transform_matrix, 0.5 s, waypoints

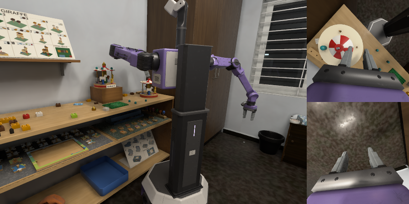R -15 -729 652, 0 0 -100, 100 7 0, 60. L 501 43 994, -19 -33 -92, -85 52 -1, 34. Base. Camera -896 618 1120, 88 -40 -24, -41 -91 3
right matrix: -0.073 0.997 0.003 -0.015 0.997 0.073 -0.002 -0.729 -0.002 0.003 -1.000 0.652; gripper: 0.060
left matrix: -0.486 -0.852 -0.192 0.501 -0.784 0.523 -0.334 0.043 0.385 -0.012 -0.923 0.994; gripper: 0.034
base: 0.000 0.000 0.000

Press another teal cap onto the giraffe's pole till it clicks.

right matrix: -0.073 0.997 0.002 -0.015 0.997 0.073 -0.002 -0.729 -0.003 0.002 -1.000 0.652
left matrix: -0.707 -0.707 -0.002 0.370 -0.707 0.707 0.002 0.112 0.000 0.003 -1.000 0.841
